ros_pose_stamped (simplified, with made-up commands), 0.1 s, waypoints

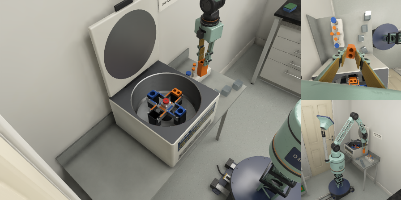R -41 -648 296, 0 -1 -100, 28 96 -1, 36. Base. Camera 875 -159 1167, -45 -46 -77, -66 74 -6
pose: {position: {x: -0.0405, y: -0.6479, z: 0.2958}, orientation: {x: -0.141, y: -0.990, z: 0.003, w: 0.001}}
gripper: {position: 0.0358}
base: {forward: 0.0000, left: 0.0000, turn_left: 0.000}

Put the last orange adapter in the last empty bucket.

pose: {position: {x: -0.0241, y: -0.6496, z: 0.3245}, orientation: {x: -0.187, y: -0.982, z: 0.000, w: -0.001}}
gripper: {position: 0.0262}
